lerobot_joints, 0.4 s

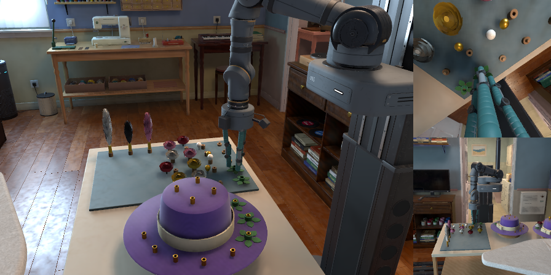R joints -57 109 66 112 -2 2 -54, 342 -119 799, 0 0 -100, 6 -100 0, 29. Torso joints 864. Camera 652 831 1336, -20 -89 -41, -98 22 0
{"j1.pos": -57.2, "j2.pos": 108.9, "j3.pos": 66.0, "j4.pos": 112.2, "j5.pos": -2.3, "j6.pos": 2.1, "j7.pos": -53.7, "grip.pos": 23, "t1.pos": 864.4}

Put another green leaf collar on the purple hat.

{"j1.pos": -58.0, "j2.pos": 109.8, "j3.pos": 66.8, "j4.pos": 111.5, "j5.pos": 2.2, "j6.pos": 1.8, "j7.pos": -58.3, "grip.pos": 23, "t1.pos": 864.4}
